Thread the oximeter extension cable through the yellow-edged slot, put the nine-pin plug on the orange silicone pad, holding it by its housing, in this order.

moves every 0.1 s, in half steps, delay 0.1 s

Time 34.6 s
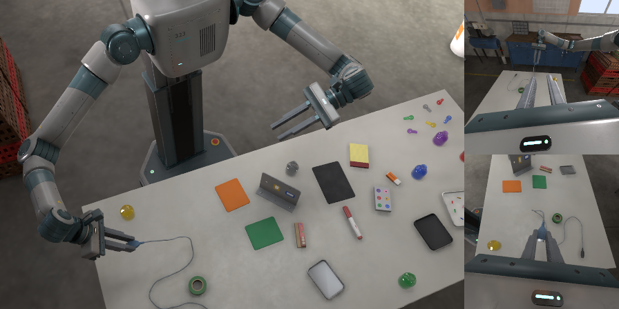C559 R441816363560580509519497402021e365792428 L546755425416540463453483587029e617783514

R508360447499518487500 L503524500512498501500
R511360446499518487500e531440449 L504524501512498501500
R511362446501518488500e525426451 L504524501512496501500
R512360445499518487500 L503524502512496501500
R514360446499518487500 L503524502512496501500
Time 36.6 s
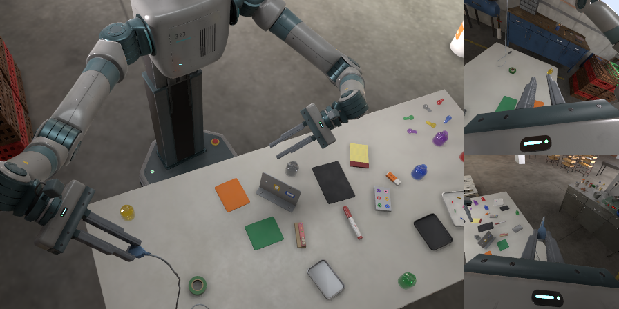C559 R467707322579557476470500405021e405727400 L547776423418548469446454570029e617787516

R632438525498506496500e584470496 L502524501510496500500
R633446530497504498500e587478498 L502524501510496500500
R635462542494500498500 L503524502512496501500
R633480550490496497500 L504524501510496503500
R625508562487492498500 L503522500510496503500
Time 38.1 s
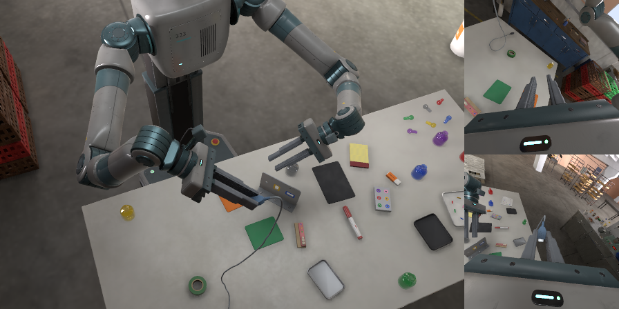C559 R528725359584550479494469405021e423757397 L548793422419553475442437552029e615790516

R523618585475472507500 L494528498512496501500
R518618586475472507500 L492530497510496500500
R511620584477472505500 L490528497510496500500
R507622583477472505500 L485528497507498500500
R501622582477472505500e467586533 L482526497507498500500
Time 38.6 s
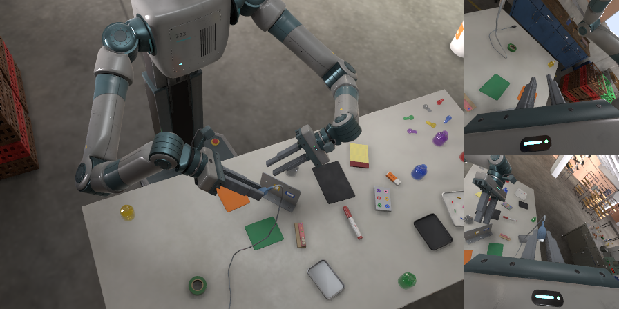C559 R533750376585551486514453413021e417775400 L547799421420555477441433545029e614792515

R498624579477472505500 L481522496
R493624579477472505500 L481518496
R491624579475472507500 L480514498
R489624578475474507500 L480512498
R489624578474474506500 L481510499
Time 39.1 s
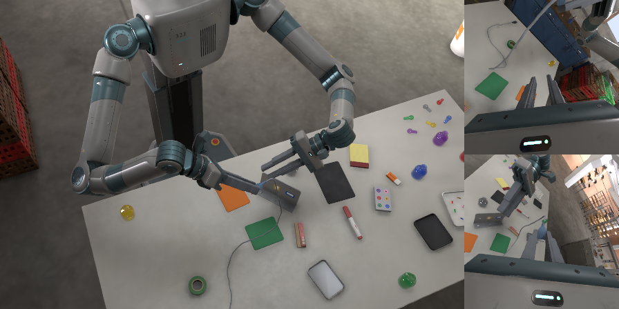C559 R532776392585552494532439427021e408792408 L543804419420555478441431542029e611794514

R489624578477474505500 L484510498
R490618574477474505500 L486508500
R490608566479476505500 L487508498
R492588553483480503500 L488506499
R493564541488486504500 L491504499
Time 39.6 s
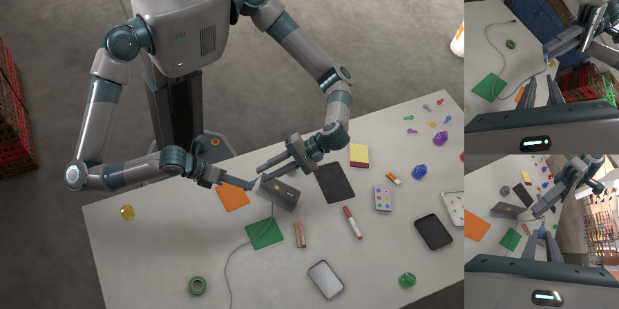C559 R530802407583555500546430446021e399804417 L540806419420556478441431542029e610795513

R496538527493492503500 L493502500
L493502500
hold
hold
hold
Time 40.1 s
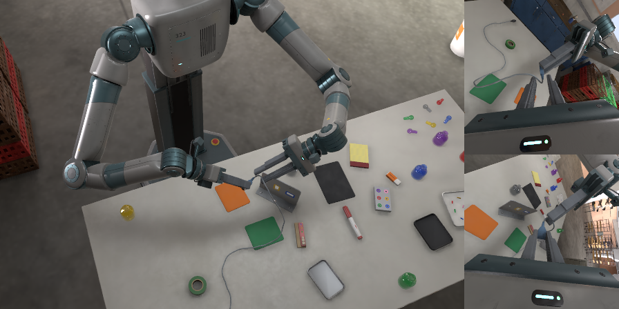C559 R529810412583556502550427453021e397807420 L538807418420556478441431542029e609796512

hold
hold
hold
R499500502 L501496506
hold
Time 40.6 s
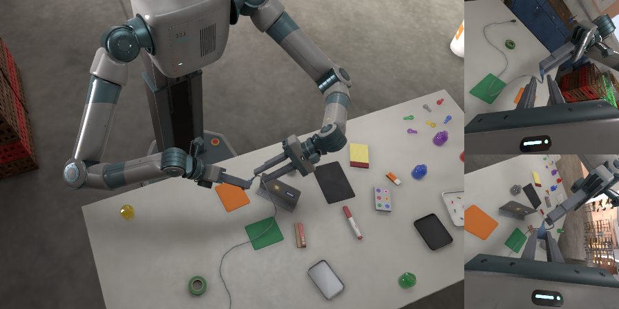C559 R529810412583556502550428453021e397807420 L538807418420556478441431542029e609796512

hold
L499496504
hold
hold
hold
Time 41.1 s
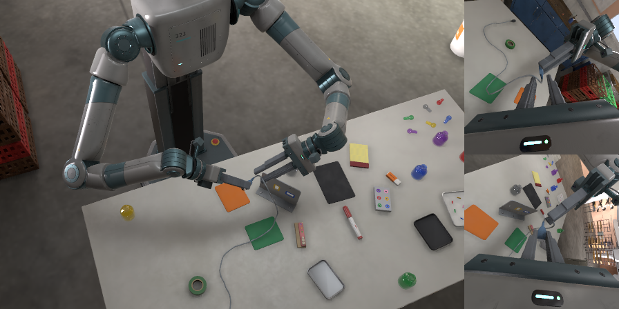C559 R529811412583556502550428453021e396807420 L538807418420556478441431542029e609796513

hold
hold
hold
hold
hold
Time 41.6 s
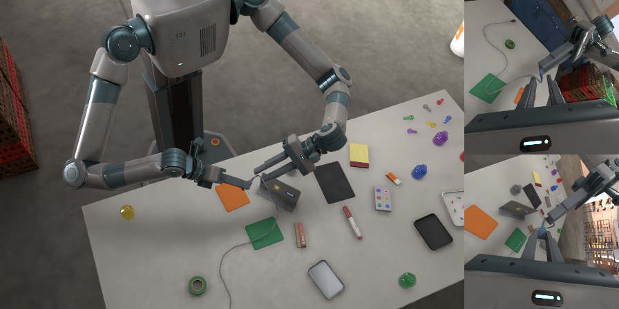C559 R529811412583556502550428453021e396807420 L538807418420556478441431542029e609796513

hold
hold
hold
hold
hold
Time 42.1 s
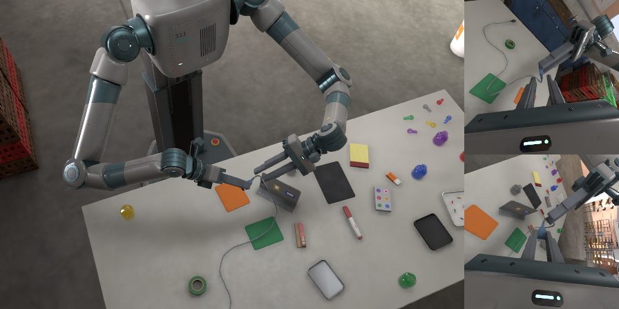C559 R529811412583556502550428453021e396807420 L538807418420556478441431542029e609796512

L520488514
L539478525
R499498504 L548474529
L544476528
L528484520
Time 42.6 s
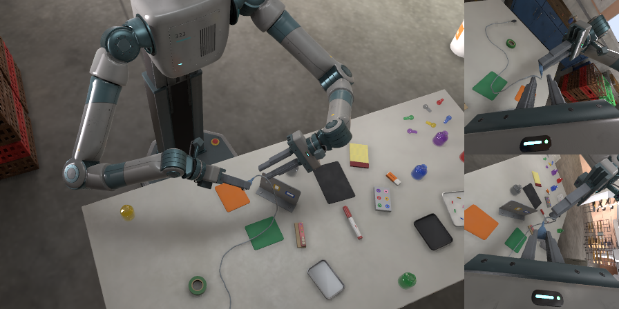C559 R529811412583556503550428453021e396807420 L543805421420556478441431542029e612795515

hold
hold
hold
hold
hold
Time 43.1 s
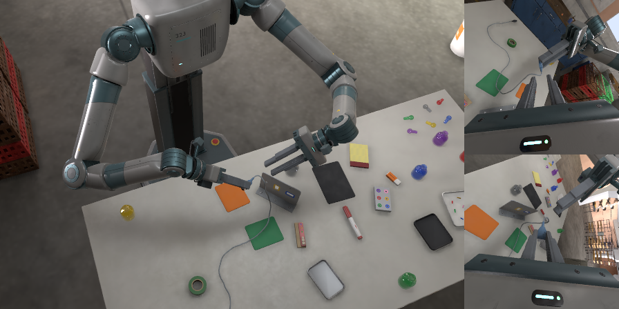C559 R529811412583556502551428453021e396807420 L546803423420556478441431542029e614794517

hold
hold
hold
hold
hold
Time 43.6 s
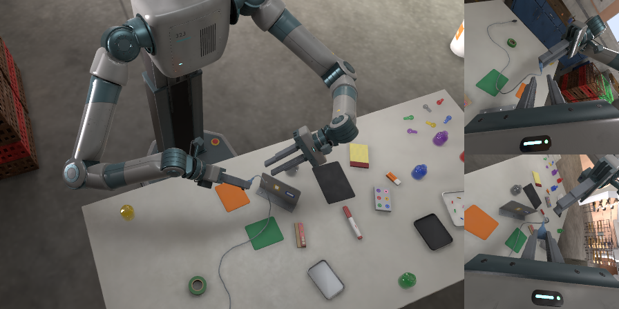C559 R529811412583556502551428453021e396807420 L546803423420556478441431542029e614794517

hold
L490494486
L479492468500502500500
L468494455
L462500453500504503500
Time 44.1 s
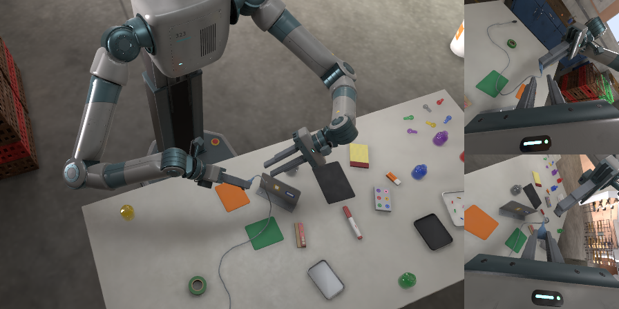C559 R529811412583556502551428453021e396807420 L545802421420555478441431542029e613793515

L457512467
L454524485
L458534504
L460538518498500499493
L463538518
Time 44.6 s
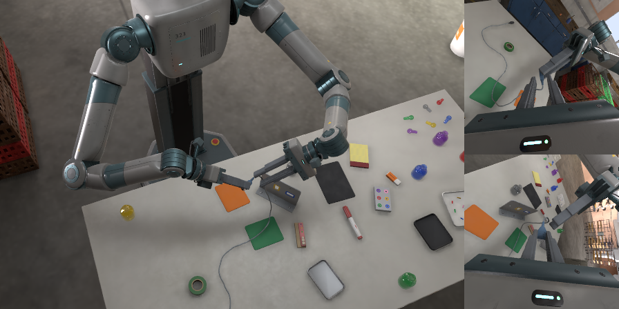C559 R529811412583556503551428453021e396807420 L537806414419555480443430543029e607795508

L464534513
L474522506
hold
hold
L499498504500500500478
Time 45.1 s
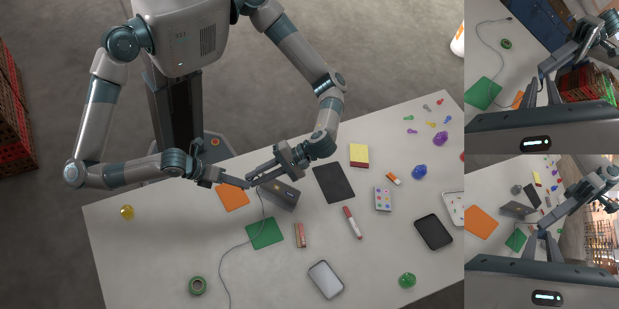C559 R529811412583556503551428453021e396807420 L530812416419555480442431544022e605799509

hold
hold
hold
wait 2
R499498502498500499511
hold
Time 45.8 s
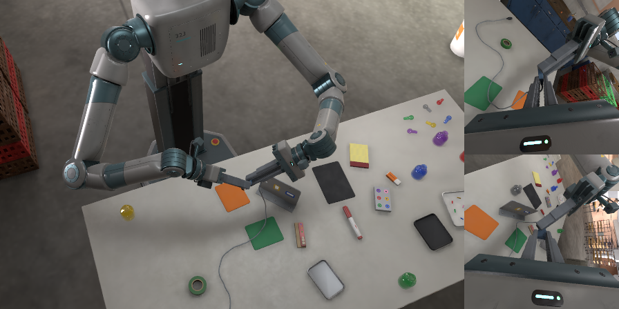C559 R529811412583556503551428453021e396807420 L530812416419555480442431543010e605799509

hold
hold
R489488505
R469472510
R461468514503498507496 L497506515497498498500
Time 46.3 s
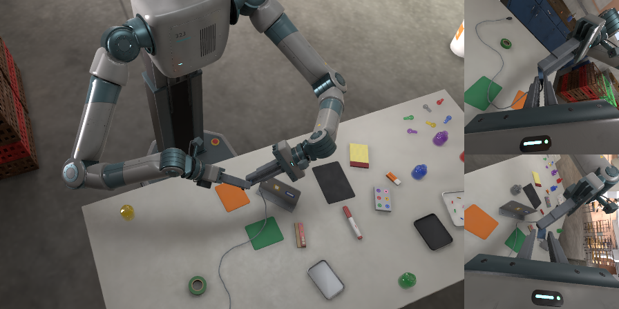C559 R528810412583556502550427453032e396807420 L530812416419555480442431543010e605799509

R469480520511496515500 L489520539491496491500
R498506523517492524500 L486540568487496484500
R531534525522490531500 L483554593483494478500
R556554525525488535500 L487566608480494476500
R565564522525488537500 L494570616477494474500
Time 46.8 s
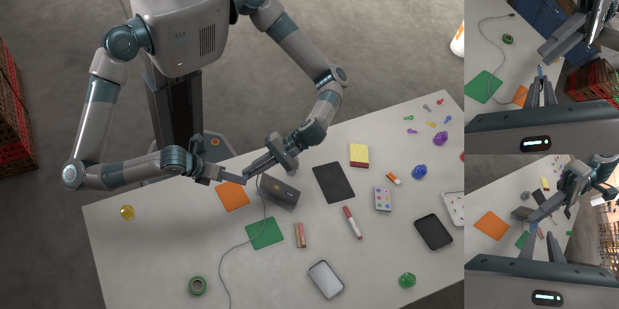C559 R526810416574566512561440449028e398802416 L528819427426561473434440546010e609802519

R568566521527488538500 L514572615476494471500
R565566522527488538500 L537570610475494470500
R565566522525488537500 L568568595475492470500
R565566522525488537500 L592564578475492470500
R567572523523488536500 L614558554476492468500
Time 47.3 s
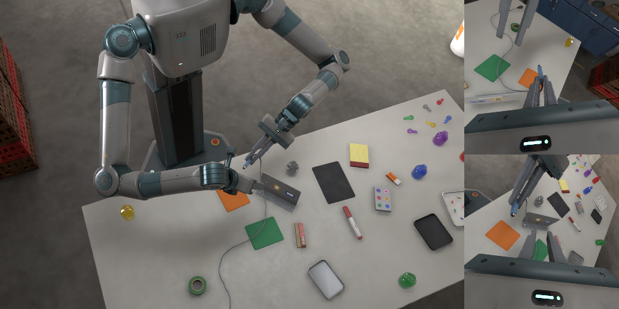C559 R540825420552579532579469447028e424801411 L535834449442569457421465551010e616807546

R567584523523488536500 L630550531476492468500
R559598524521490532500 L635548510476492468500
R549610525517492524500 L634552494476492468500
R534616524511496515500 L609568484480494473500
R521612522e544540538 L570586481486496482500
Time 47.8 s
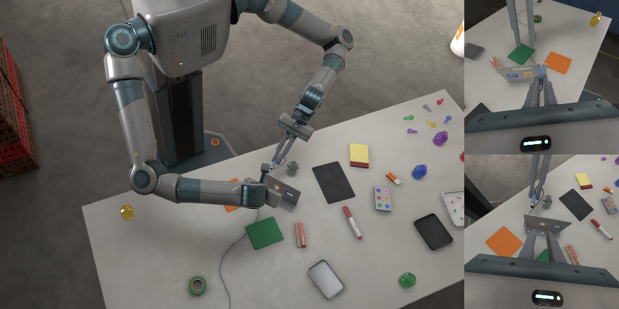C559 R553844424530582549587498451028e450801414 L561846453460571442414492550010e621802569

R510598517e525540535 L531588480493498490500
R505578513 L507578483496498495500
R501552508 L498554489
L496528495
hold
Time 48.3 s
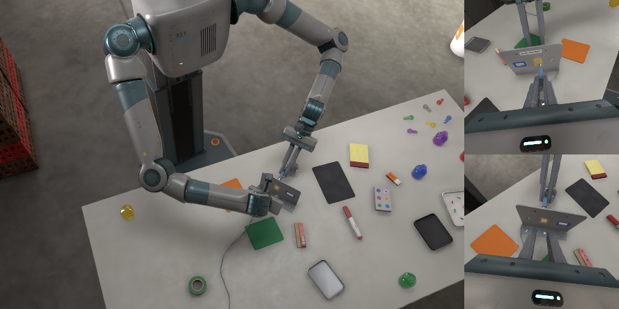C559 R556862427528582550587500451028e456808420 L568862450465571439413499549010e618807572

hold
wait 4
R496498499 L496498499
hold
L496498499
hold
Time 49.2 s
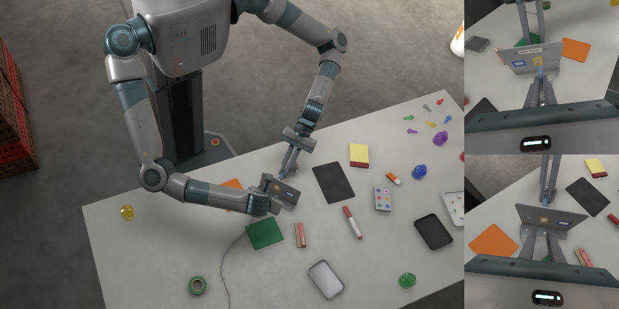C559 R556863427528582550587500451028e455808420 L568862450465571438413499549010e618808572

hold
R499498502500500500496 L497498498
R499496504 L495500494
R501496506 L494500488501500498500
R501496508 L494502488
R501496508 L492500487
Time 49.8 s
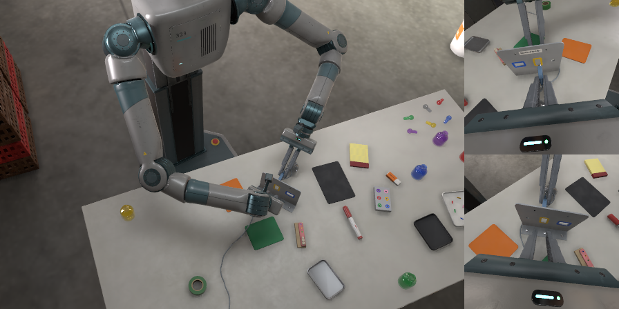C559 R556862428528582550587500451024e456808420 L567863449465571438413499549010e617808571

R503496510 L492502487
R503496510499500502497 L494502488500500497500
R505496511499500502497 L494502488
R503496510 L494500488
R503498510 L492500487
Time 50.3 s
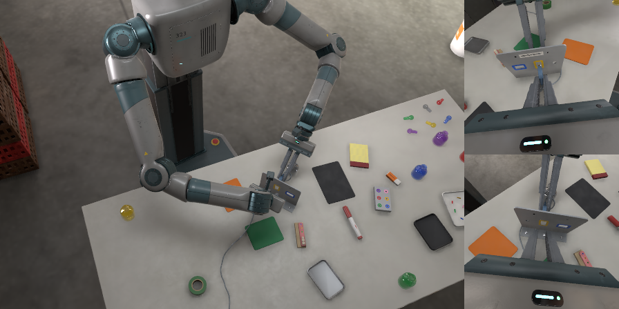C559 R557862429528582549587500451021e457808421 L566863446466571439413500549010e616810568

R501498508 L490498486
R501498508 L489498487
R501498508 L489498487
R501498508 L491498489
R501498508 L489498487
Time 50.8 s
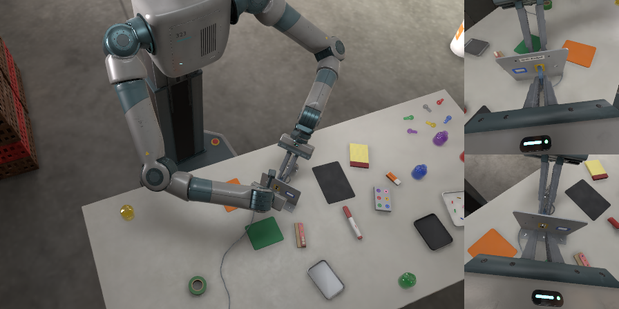C559 R558862431528582549587500451021e457808421 L565864443466571439413501549010e615811565

R500498507 L489498487
R500498507 L489498487
L491498489
R499498504 L491498489
R499498504 L491498489
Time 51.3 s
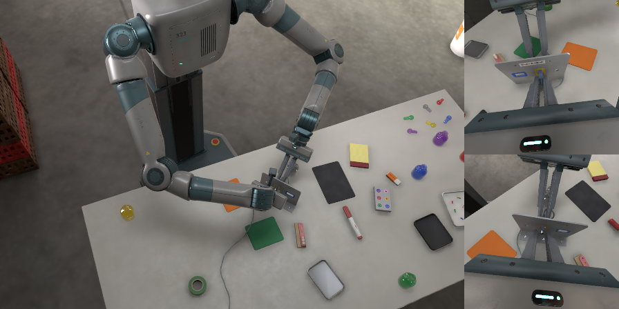C559 R559862432528582549587500451021e458808421 L564864440466571439413501549010e614813562

R499498504 L491498489
hold
hold
hold
R497496500501500498479
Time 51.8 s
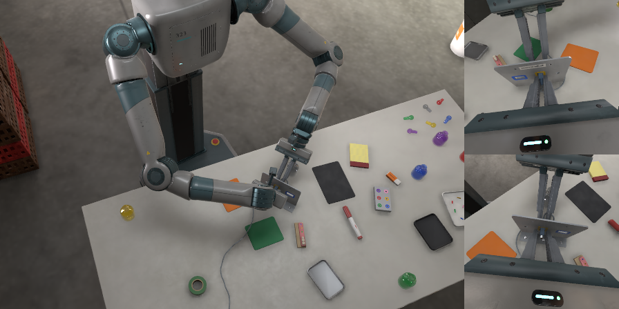C559 R559862433528582549587500451021e458809422 L563864438466571439413501549010e613813560

hold
R497498500
L496498499500500500500
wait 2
L496498499500500500525
hold
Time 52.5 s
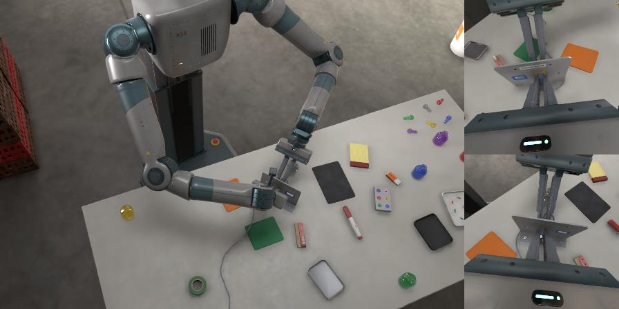C559 R559862433528582550587500451010e458809422 L563864438466572439413501549010e613813560

hold
hold
R492496497 L493498503
R483496476 L497488508
R467496450 L502478514
R448492429496510499500 L509466521
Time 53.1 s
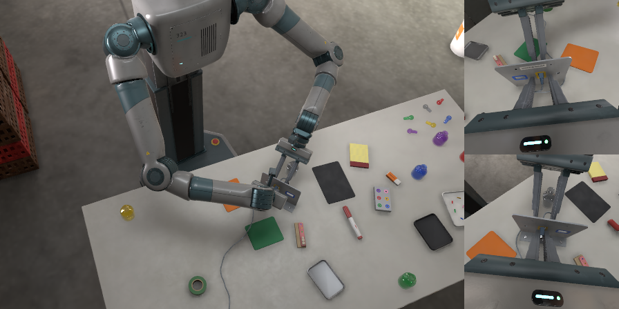C559 R559862432528582550587500451010e457808421 L563863438466572439413500549035e614813560

R435488422494520498500 L513458526
R430482433490532497500 L514450532
R428478454489540495500e387518491 L517444534500500500515
R427476482486544495500e377526501 L516438536
R428476505487544494500 L516436536
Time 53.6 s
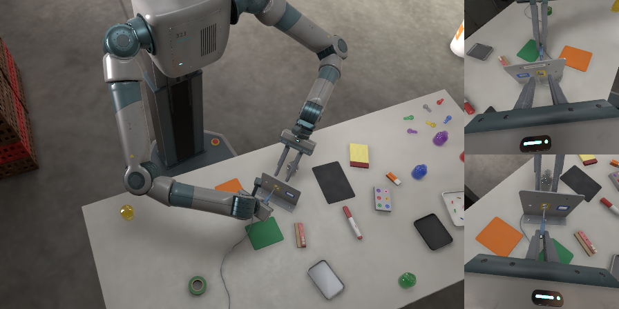C559 R547860418536584541578496438010e441808417 L566855444466572439413501549039e618808565

R428478525486544495500 L516436536
R427480537487544494500 L517436534
R428480547487546494500 L517436534e527450524
R426482553487546494500 L516438533
R426484556487546494500 L515442530
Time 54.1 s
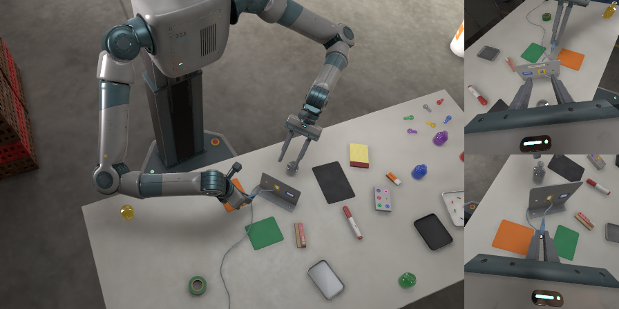C559 R532856422549585517554486417010e416814420 L570842451466572439413501549050e623799571

R426492556486544495500 L513448526
R435516547489538495500 L511454523
R446540538491532496500 L508462520
R467554523 L506470516
R484552513 L505478511
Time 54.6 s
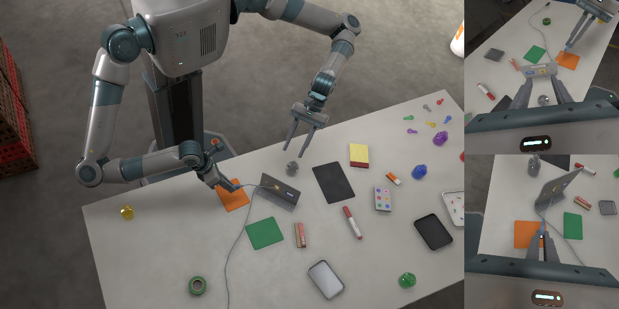C559 R518857432554584494526476407010e399821431 L573831456466572439413501549050e627791576

R492536504 L503486507
hold
hold
hold
hold
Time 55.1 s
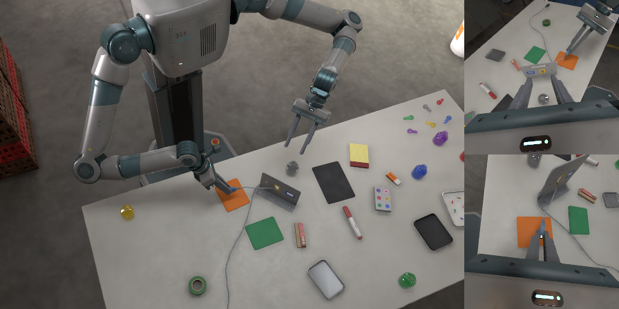C559 R516864433554583491523475406010e396824436 L574829458466572439413500549050e627789577

hold
hold
hold
L499500502
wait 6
R498522506498502499500
R497544510
R497556510
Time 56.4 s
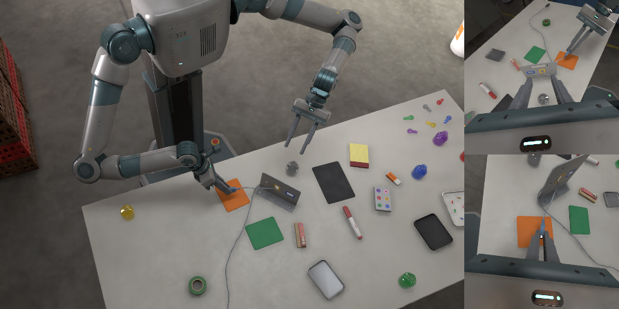C559 R516866434554583490522475406010e396825436 L574829458466572439413500549050e627789578

R497550508
R498534503
hold
R497506500
hold
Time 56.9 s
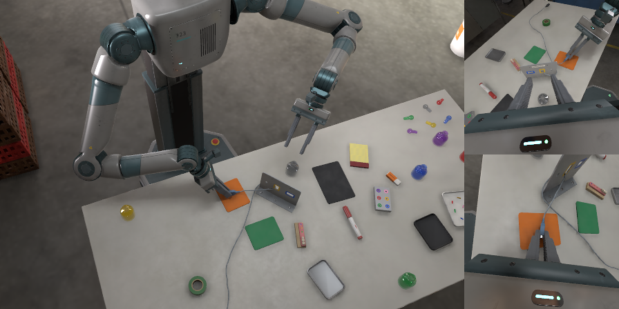C559 R516874435555583490522474406010e395828440 L574829458466572439413500549050e627789578

hold
hold
R496500502500500500510
R496500502500500500507
hold
hold
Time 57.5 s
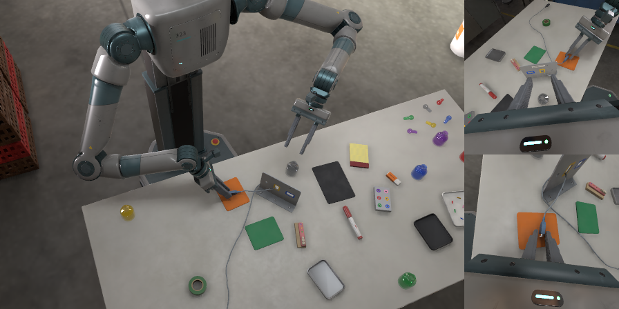C559 R516874435555583490522474406017e394828441 L574829458466572439413500549050e627789578

R497500500500500503503
R497498500
R494490501
R484468506500500500500
R471438506
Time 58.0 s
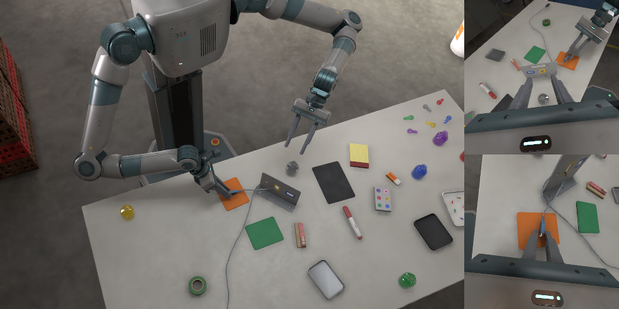C559 R516874435554583490522475406020e395828440 L574829458466572439413500549050e627789578

R460408508
R455390508500500500530
R457386509
R461396509
R470414508
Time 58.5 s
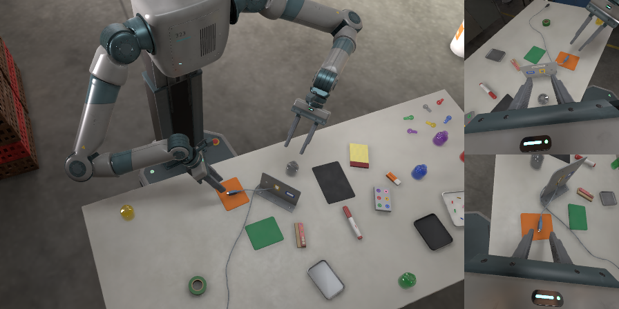C559 R508856436554583490521474406050e390821435 L574829458466572439413500549050e627789578

R478438507
R488464504
hold
hold
hold
